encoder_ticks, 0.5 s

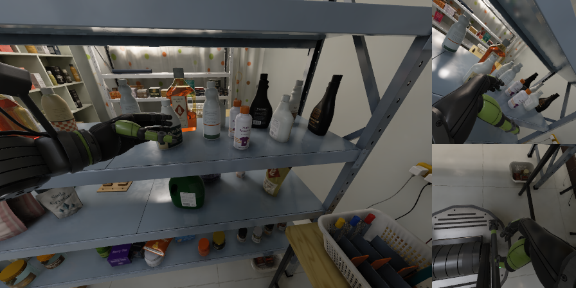R joints -26 26 -40 71 -5 -22 90, 61 -185 468, -30 48 -82, 74 -43 -52, 42, tips 14 18 124, 24 76 125, 6 76 125, -10 40 66, -21 39 60. L joints 91 61 -60 136 56 -48 136, 421 60 1305, 22 -96 -17, -98 -22 -1, 96, tips 15 9 124, 22 -103 125, 4 -102 125, -13 -103 122, -28 -102 103. Torso joints 440. Base. Head -7 30. Camera 110 -10 1435, 86 -11 -50, -12 -99 0
1749,2348,1599,2859,1987,1802,3073,42,14,18,124,24,76,125,6,76,125,-10,40,66,-21,39,60,3086,2743,1366,3592,2686,1502,3600,96,15,9,124,22,-103,125,4,-102,125,-13,-103,122,-28,-102,103,440,0,0,2048,1969,2387

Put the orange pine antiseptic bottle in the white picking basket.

1748,2350,1599,2862,1987,1800,3073,42,14,18,124,24,76,125,6,76,125,-10,40,66,-21,39,60,3100,2933,1367,3632,2657,1420,3647,96,15,9,124,21,-103,125,4,-103,125,-12,-103,122,-28,-102,103,440,0,0,2048,1969,2387
